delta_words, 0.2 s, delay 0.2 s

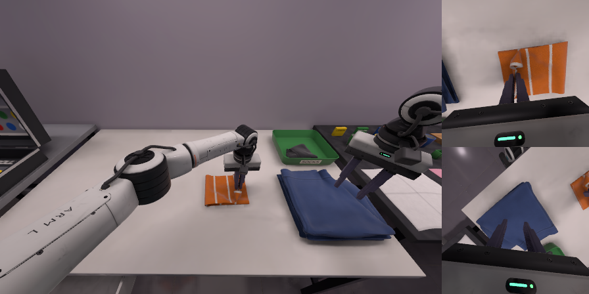R 382 375 256, 0 100 0, -70 0 71, 46. L 74 532 377, -1 100 0, -100 -1 -6, 6. Base. Head 0 40. Camera 1376, 0 64 77, 100 0 0

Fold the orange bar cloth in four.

R right 0 L right 4 down 1 tipaway 0 close 1 B500500500
